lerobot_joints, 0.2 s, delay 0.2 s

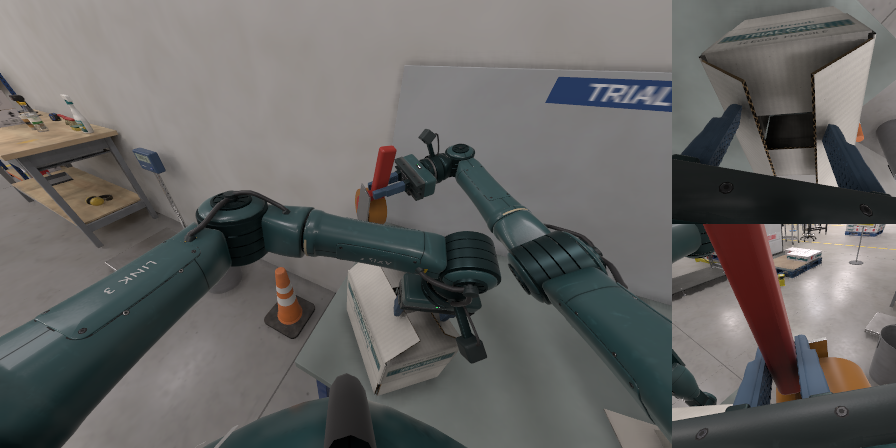R joints 72 15 -38 36 117 -99 88, 586 -70 399, -26 93 -25, 94 30 16, 22. L joints 85 -11 -93 89 -109 90 -83, 363 -153 253, 25 -1 -97, 8 100 0, 79. Torso joints 501. Base. Camera 116 4 662, 79 3 -62, 4 -100 0
{"right_j1.pos": 71.6, "right_j2.pos": 14.7, "right_j3.pos": -37.7, "right_j4.pos": 36.4, "right_j5.pos": 117.3, "right_j6.pos": -99.0, "right_j7.pos": 88.2, "right_grip.pos": 20, "left_j1.pos": 84.9, "left_j2.pos": -11.4, "left_j3.pos": -93.2, "left_j4.pos": 89.4, "left_j5.pos": -109.3, "left_j6.pos": 89.8, "left_j7.pos": -83.0, "left_grip.pos": 71, "t1.pos": 501.4, "forward.pos": 0.0, "left.pos": 0.0, "turn_left.pos": 0.0}

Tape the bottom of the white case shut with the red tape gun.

{"right_j1.pos": 71.6, "right_j2.pos": 14.7, "right_j3.pos": -37.6, "right_j4.pos": 36.5, "right_j5.pos": 117.4, "right_j6.pos": -99.0, "right_j7.pos": 88.0, "right_grip.pos": 0, "left_j1.pos": 82.9, "left_j2.pos": -11.3, "left_j3.pos": -95.8, "left_j4.pos": 88.9, "left_j5.pos": -111.2, "left_j6.pos": 87.6, "left_j7.pos": -82.6, "left_grip.pos": 55, "t1.pos": 501.3, "forward.pos": 0.1, "left.pos": 0.0, "turn_left.pos": 0.0}
